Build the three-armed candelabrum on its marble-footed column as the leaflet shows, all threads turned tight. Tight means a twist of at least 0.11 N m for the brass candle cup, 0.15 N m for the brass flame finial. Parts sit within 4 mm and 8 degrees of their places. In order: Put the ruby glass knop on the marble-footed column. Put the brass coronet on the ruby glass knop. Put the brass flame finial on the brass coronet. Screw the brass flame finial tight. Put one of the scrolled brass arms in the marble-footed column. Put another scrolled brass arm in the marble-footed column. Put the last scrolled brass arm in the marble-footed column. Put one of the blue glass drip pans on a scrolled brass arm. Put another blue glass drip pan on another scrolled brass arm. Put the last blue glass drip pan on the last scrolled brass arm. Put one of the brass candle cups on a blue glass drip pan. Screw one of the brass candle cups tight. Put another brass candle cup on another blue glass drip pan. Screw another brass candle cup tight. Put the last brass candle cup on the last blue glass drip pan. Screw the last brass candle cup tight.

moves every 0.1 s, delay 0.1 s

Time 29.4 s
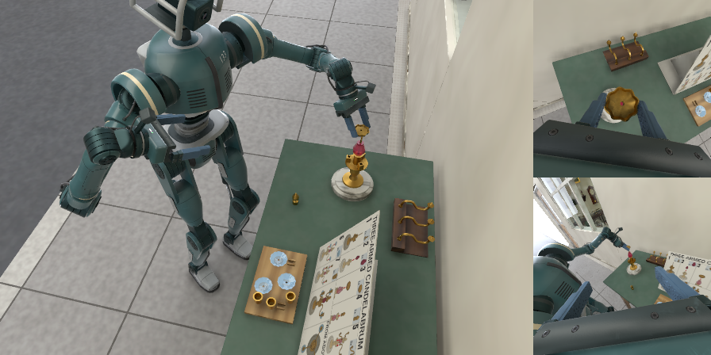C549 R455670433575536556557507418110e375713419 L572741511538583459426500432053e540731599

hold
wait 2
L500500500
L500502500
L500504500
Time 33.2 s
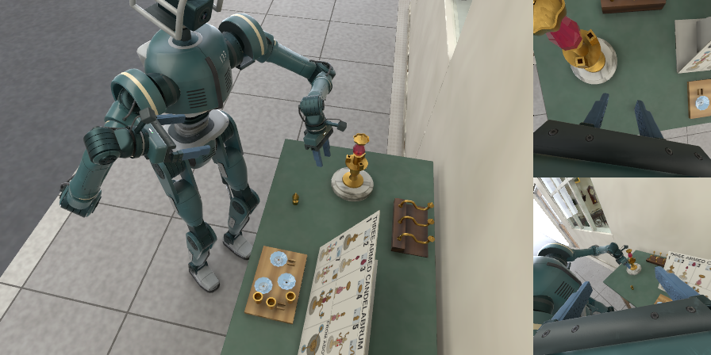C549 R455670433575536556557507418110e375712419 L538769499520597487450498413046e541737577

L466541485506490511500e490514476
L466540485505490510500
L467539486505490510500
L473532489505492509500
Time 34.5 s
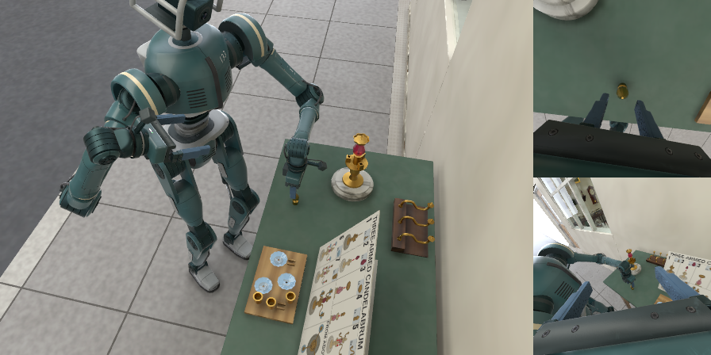C549 R455670433575536556557507418110e375712419 L518793490500600500470500405046e531747563

L501519500
L501518499
L500516500
L500515501
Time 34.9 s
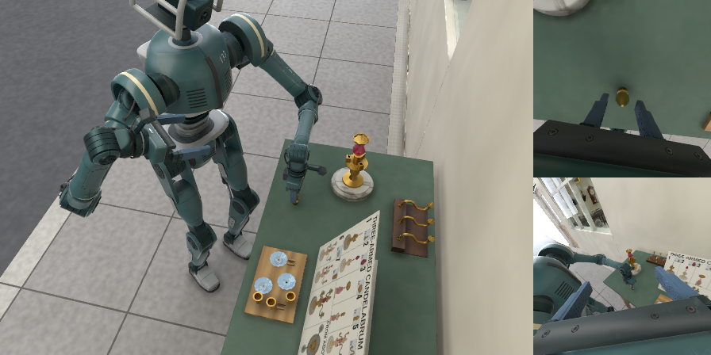C549 R455670433575536556557507418110e375712419 L519800490500600500470500405046e530749564

L500512500
hold
hold
L500500500500500500470
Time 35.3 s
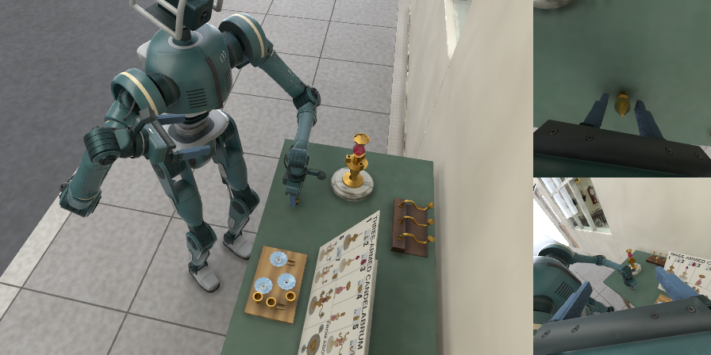C549 R455670433575536556557507418110e375712419 L519805490500600500470500405046e529750564

hold
hold
hold
hold
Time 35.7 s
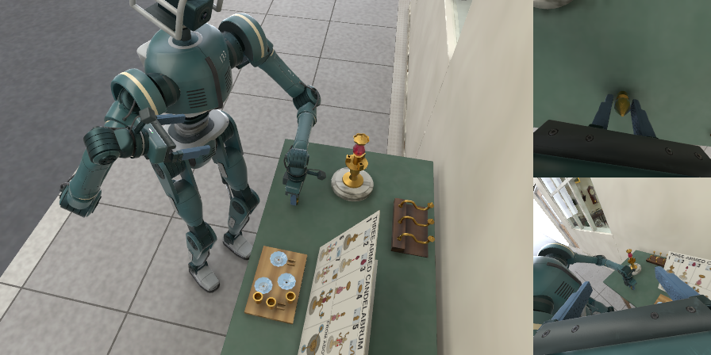C549 R455670433575536556557507418110e375712419 L519805490500600500470500405027e529750564

hold
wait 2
L501485500
L502470500500498500500
L510460502500492500500
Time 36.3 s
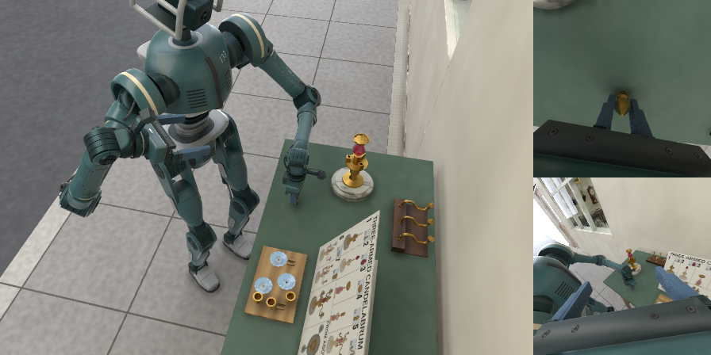C549 R455670433575536556557507418110e375713419 L519802490500600500470500405025e529750564

L517457506500486500500
L526457508500479500500e520478506
L532460510500474500500e527467509
L534461510500473500500e526464510
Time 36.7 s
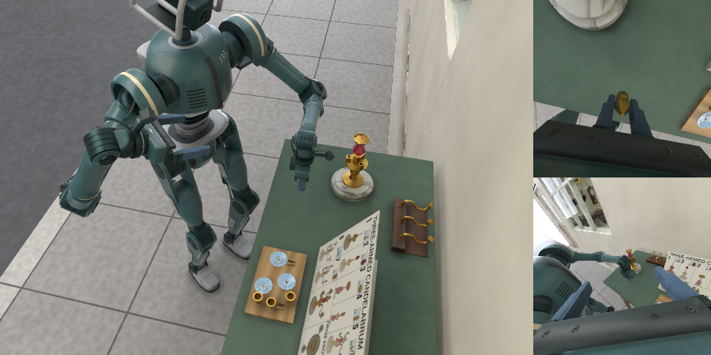C549 R455670433575536556557507418110e375713419 L526784492500600500490500400025e536743566

L534461510501472500500e522465510
L534461510501472500500e520462510
L534461510500472500500e517463511
L534461511500472500500e514465511
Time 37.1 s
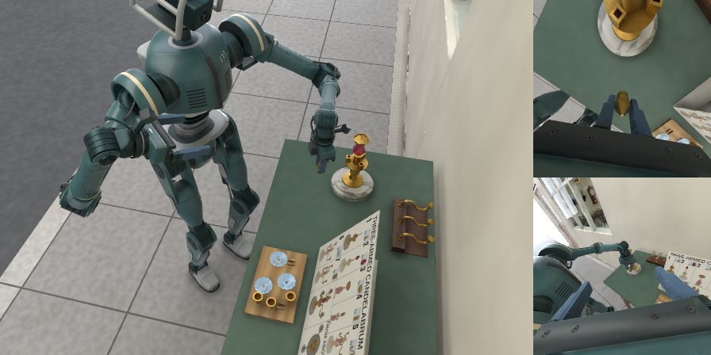C549 R455670433575536556557507418110e375712419 L542764498500600500538500407025e548723572

L534462511501473500500e512465510
L535461510500473500500e509467508
L534461510500472500500e507467507
L533462511500472500500e505471505
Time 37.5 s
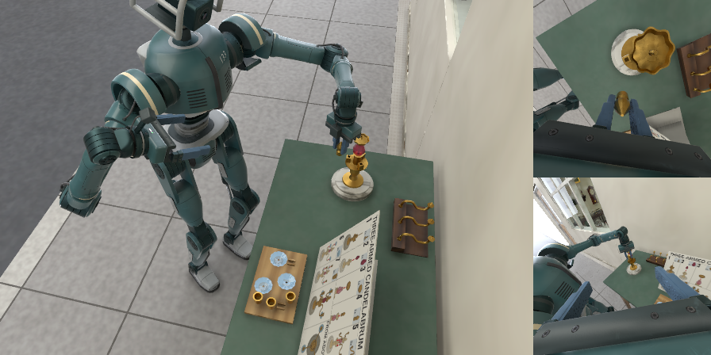C549 R455670433575536556557507418110e375712419 L556749502500600500569500428025e551712575

L533465510500474500500e503474505
L529479509500481500500e502481503
L523494507501489500500
L513501504
